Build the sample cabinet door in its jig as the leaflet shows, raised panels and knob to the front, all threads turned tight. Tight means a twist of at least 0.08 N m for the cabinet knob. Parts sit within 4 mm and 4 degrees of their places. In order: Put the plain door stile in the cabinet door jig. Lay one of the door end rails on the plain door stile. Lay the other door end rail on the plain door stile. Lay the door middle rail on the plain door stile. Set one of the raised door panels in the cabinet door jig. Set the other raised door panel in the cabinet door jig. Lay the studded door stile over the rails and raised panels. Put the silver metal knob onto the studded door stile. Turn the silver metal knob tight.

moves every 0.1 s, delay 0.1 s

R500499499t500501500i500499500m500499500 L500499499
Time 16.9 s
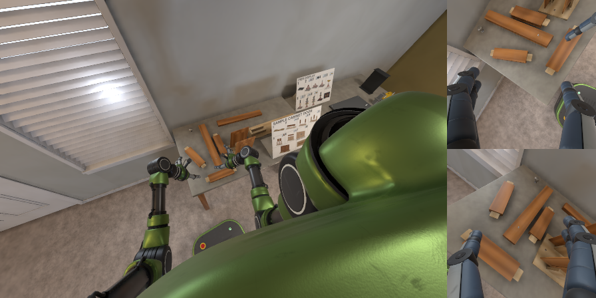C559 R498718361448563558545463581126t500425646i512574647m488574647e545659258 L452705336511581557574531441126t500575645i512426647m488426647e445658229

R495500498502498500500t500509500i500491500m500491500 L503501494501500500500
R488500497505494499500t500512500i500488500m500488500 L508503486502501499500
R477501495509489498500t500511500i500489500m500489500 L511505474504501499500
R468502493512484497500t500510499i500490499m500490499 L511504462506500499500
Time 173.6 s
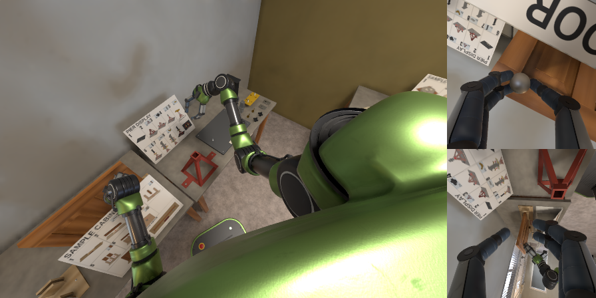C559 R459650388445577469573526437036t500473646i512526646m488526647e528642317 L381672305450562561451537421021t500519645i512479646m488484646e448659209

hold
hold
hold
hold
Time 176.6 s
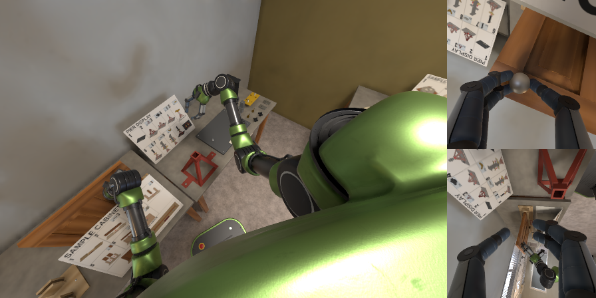C559 R459650388445577469573526437036t500473646i512526646m488526647e528642317 L379672308444563553447522418021t500519645i512479646m488483646e446659215

L503499503458500532500
L503499503454500534500
L503500503454500534500
L503500503456500533500
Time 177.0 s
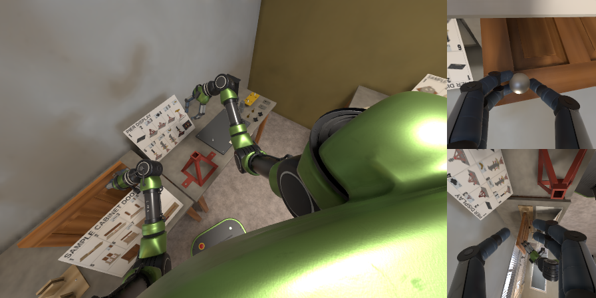C559 R459650388445577469573526437036t500473646i512526646m488526647e527642317 L379671309423559525449467420020t500519645i512479646m488483646e445659223

L503501502465501527500
L502501501475501519500
L501500500486501510500
Lt500493498i500508498m500503499
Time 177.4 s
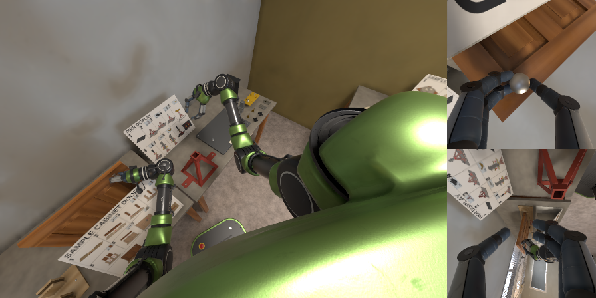C559 R459650388445577469573526437036t500473646i512526646m488526647e528642317 L379671309408539505465426442020t500519645i512479646m488483646e446658230

L500500499t500498499i500503499m500501499
L500500499501501499500t500501500i500499500m500499500
L501500497505504496500t500502500i500498500m500498500
L502500496511507490500t500503500i500497500m500496500
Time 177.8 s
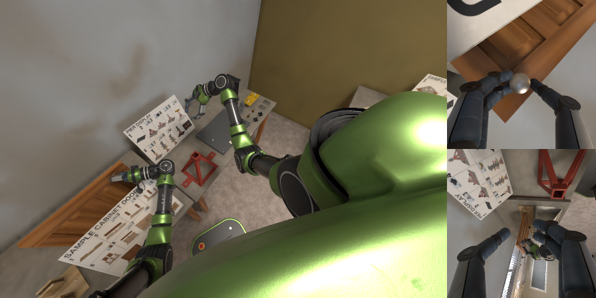C559 R459650388445577469573526437036t500473646i512526646m488526647e528642317 L379671309408538506465425444024t500521646i512478646m488482646e446658229

L501499495520505480500t500504500i500496500m500495500
L499498496529500470500t500507500i500495500m500492500
L497496497535496462500i500498500
L497497497537496458500
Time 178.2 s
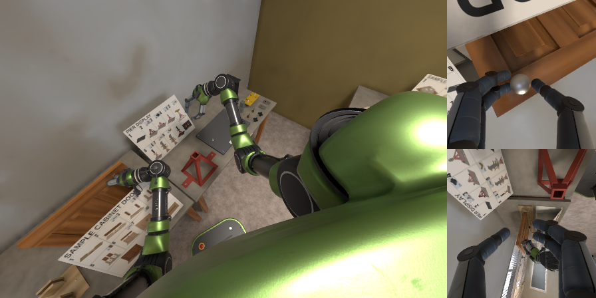C559 R459650388445577469573527437036t500473646i512526646m488526647e528642317 L379672309423560523445458427036t500527646i512473646m488475646e445659224

L497497496537498456500t500501499
L497498496537500455500
L497499495539501457500t500499500
L497501495541502460500
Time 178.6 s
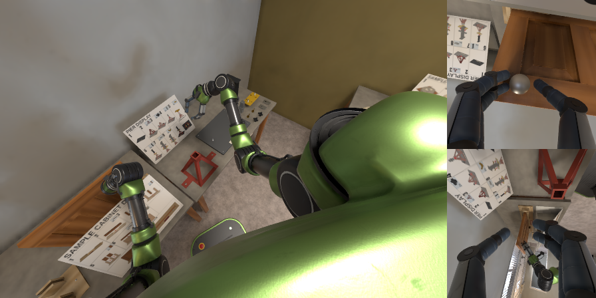C559 R459650388445577469573526437036t500473646i512526646m488526647e528642317 L379672308459574554442524422038t500528645i512474646m488473646e444659218

L498501496542502463500i500499500
L499501497541502467500t500497500i500503500m500504500
L500501497534501474500t500495500i500504500
L501501498524500482500t500495500m500504500
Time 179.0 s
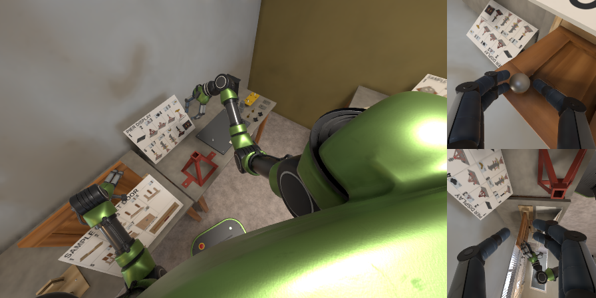C559 R459650388445577469573526437036t500473646i512526646m488526647e528642317 L379672308485555582459572445035t500527645i512474646m488475646e447659212

L501500499514500490500t500495500i500504500m500504500
Lt500495500i500504500m500504500
Lt500498500m500504500
L501500499500500500500t500501500i500501500m500504500
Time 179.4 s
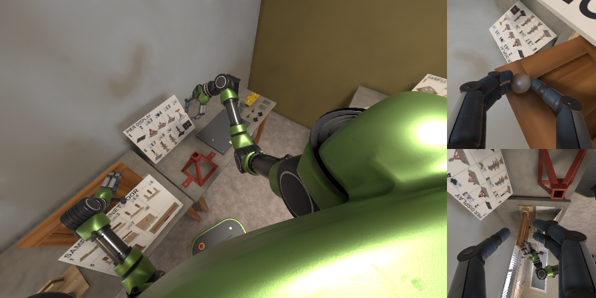C559 R459650388445577469573526437036t500473646i512526646m488526647e528642317 L379672308491541591468585458025t500522646i512479646m488480646e451659209

Li500499500m500504500
Lt500499499m500499500
Lt500494498i500503499m500502499
L500499499496500503500t500490497i500506498m500505498
L500498500491500507500t500493498i500506499
L501497501481500515500t500493498m500506498
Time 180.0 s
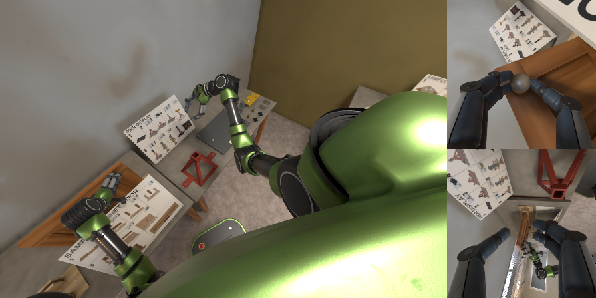C559 R459650388445577469573526437036t500473646i512526646m488526647e528642317 L379672308490544589467583456023t500520645i512478646m488482646e450659209

L502497501471500522500i500506498
L503496502463500527500t500493498i500507498
L503496502459500530500t500492498i500508498m500506498
L503496503458500532500t500491497m500507498
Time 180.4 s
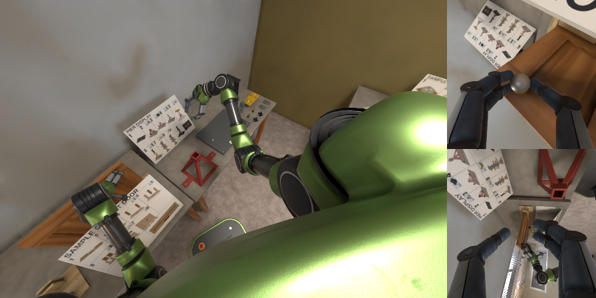C559 R459650388445577469573526437036t500473646i512526646m488526647e528642317 L379672308479564574451559435022t500520645i512479646m488482646e446659214

L503497503457500533500i500509498
L504498504457500533500
L504499504457500533500
L504500504457500532500
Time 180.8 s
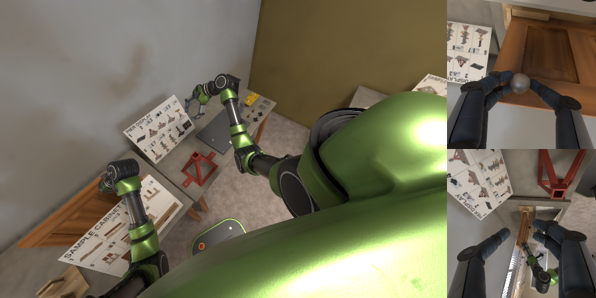C559 R459650388445577469573526437036t500473646i512526646m488526647e528642317 L379671308447579532440492420022t500520645i512479646m488482646e443658228

L504501503457500532500
L503501503458500532500
L503502502459500531500
L502502502467500525500
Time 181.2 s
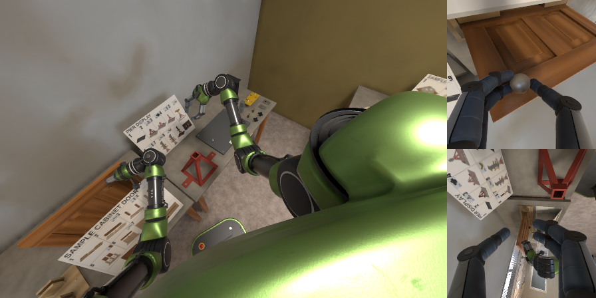C559 R459650388445577469573526437036t500473646i512526646m488526647e528642317 L379671309419559495455434440022t500520645i512479646m488483646e444656237

L502502501476500518500
L501501500486501510500
Lt500492498i500507498m500505498
Lt500497499i500503499m500502499
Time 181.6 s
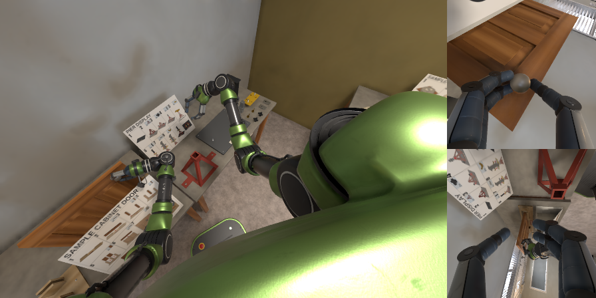C559 R459650388445577469573526437036t500473646i512526646m488526647e528642317 L380671309409538481472412462022t500520645i512479646m488483646e444655241

Lt500501500i500499500m500499500
L500499498504500497500t500502500i500498500m500498500
L500499498509500493500t500503500i500497500m500497500
L499498497519500486500t500503500i500496500m500496500
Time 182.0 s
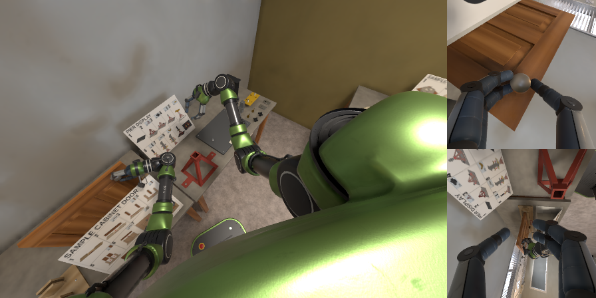C559 R459650388445577469573526437036t500473646i512526646m488526647e528642317 L380671309409538482471412462025t500522645i512478646m488481646e444655241

L498497496529500478500t500505500i500496500m500493500
L497496495537500472500
L497497495541500469500
L497497495542499469500
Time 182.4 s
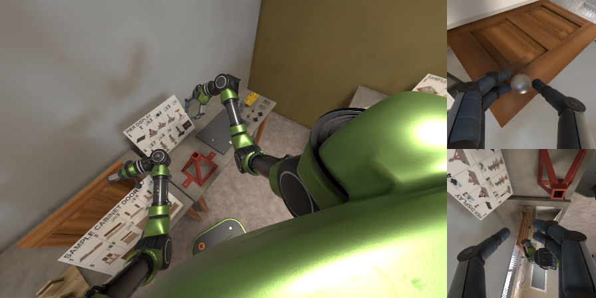C559 R459650388445577469573526437036t500473646i512526646m488526647e528642317 L379671309420561496454436439035t500527645i512474646m488475646e444656236

L497498495543499468500
L497499495543500468500
L498500495543500468500
L499500495543500468500
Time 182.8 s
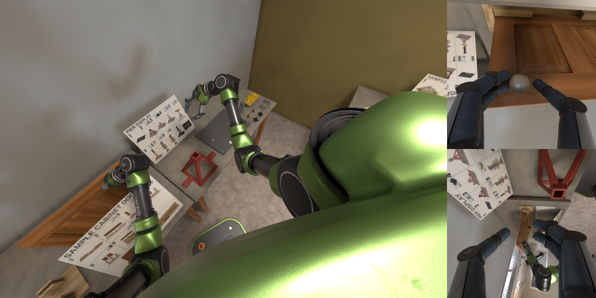C559 R459650388445577469573526437036t500473646i512526646m488526647e528642317 L379672308452579538440502420037t500528645i512473646m488474646e443659223

L499501495543500468500
L499501496542500469500
L499502496541500470500t500498500i500502500m500502500
L500501497534500475500t500496500i500505500m500504500
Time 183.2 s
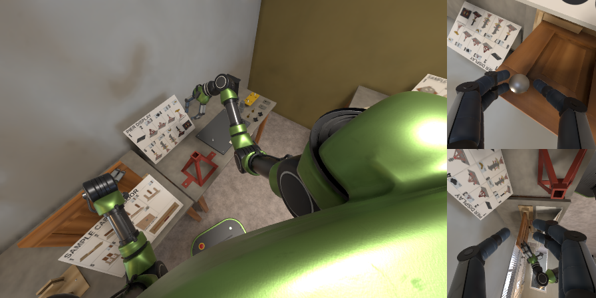C559 R459650388445577469573526437036t500473646i512526646m488526647e528642317 L379672308476566571450554433037t500528645i512473646m488474646e446659214

L500501497525500482500
L500500499514500489500t500496500i500505500m500504500
L500500499507500495500t500496500i500505500m500504500
Lt500496500i500505500m500504500
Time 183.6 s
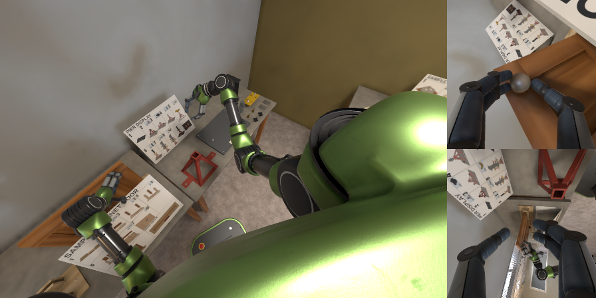C559 R459650388445577469573526437036t500473646i512526646m488526647e528642317 L379672308490543590467584456029t500524645i512478647m488477646e450659209

Lt500501500i500499500m500504500
Lm500504500
Lt500499500i500503499m500500501
L501500499496500503500t500494498i500507498m500503499
L501499500491501507500t500492498
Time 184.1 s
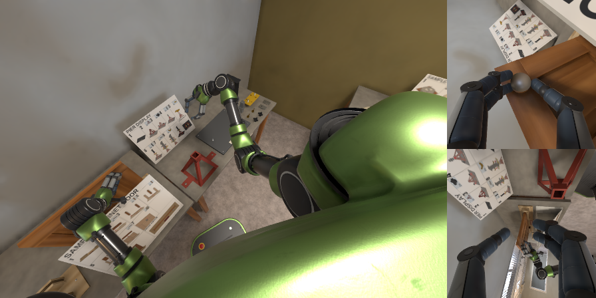C559 R459650388445577469573526437036t500473646i512526646m488526647e528642317 L379672308490541590469585458026t500523645i512478647m488481647e451659209

L502498501480501514500t500495499
L502497501471500522500t500495499
L502496502463500528500t500495499i500508498m500503499
L502497503459500531500t500493498m500504499
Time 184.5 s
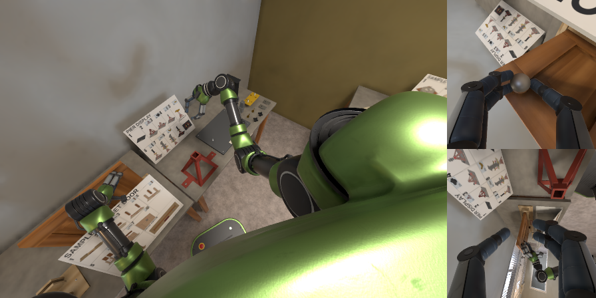C559 R459650388445577469573526437036t500473646i512526646m488526647e528642317 L379672308484556581457570443023t500521645i512479647m488482646e448659212

L503497503457500532500t500493498i500509498m500505499
L503498503457499532500t500492497i500511497m500506498
L504498503457499532500t500492497
L504499504457500533500
